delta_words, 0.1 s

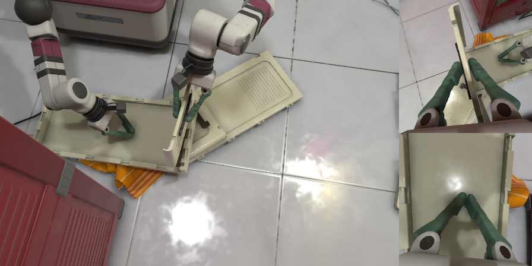R -212 952 335, 53 82 -20, -36 0 -93, 0. L -39 759 316, -26 77 -58, -95 -10 30, 14. Camera 1003, 0 94 33, 100 0 0

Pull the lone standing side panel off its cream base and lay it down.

R left 1 down 9 away 2 tipleft 1 L left 1 up 6 tipaway 0 close 14
